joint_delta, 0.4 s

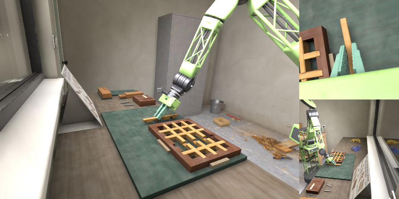R joints 17 43 118 109 29 29, 858 -127 36, 55 31 -77, 49 -87 0, 14. Torso joints 627. Base. Camera 859 613 365, 5 -96 -29, -100 -6 5

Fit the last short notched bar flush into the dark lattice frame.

R466451549530486502486 B500500500
